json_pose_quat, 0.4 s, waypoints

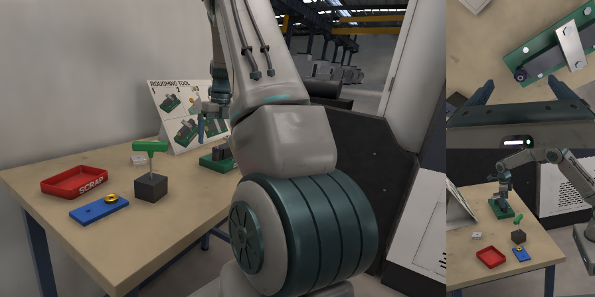R 552 -295 107, 1 0 -100, -21 -98 0, 110. Base. Camera -47 198 338, 71 -62 -32, -63 -77 8
{"arm": {"position": [0.552, -0.295, 0.107], "rotation": [0.002, -0.995, 0.103, -0.004], "gripper": 0.110}, "base": [0.000, 0.000, 0.000]}

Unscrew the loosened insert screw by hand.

{"arm": {"position": [0.553, -0.294, 0.101], "rotation": [0.001, -0.995, 0.104, -0.008], "gripper": 0.048}}
